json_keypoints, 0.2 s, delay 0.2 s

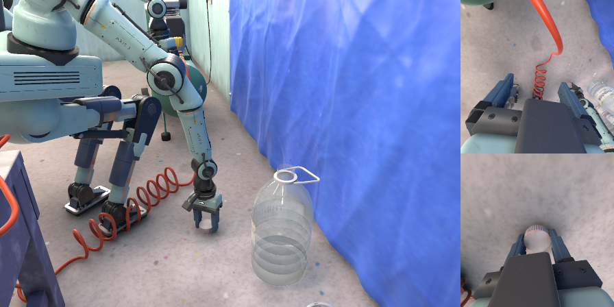R 136 -350 21, 0 0 -100, 24 -97 0, 50. L 350 0 423, 3 -9 -100, 0 -100 9, 94. Camera -561 -972 794, 70 53 -48, 60 -80 -1
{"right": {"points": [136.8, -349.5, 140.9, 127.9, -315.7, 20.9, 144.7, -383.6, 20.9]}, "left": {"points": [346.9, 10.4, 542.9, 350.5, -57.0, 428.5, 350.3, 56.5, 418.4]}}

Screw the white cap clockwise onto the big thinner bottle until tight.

{"right": {"points": [138.6, -362.0, 204.0, 130.9, -333.8, 83.8, 147.6, -391.4, 84.2]}, "left": {"points": [348.1, 10.0, 538.2, 351.7, -57.4, 423.8, 351.5, 56.1, 413.7]}}
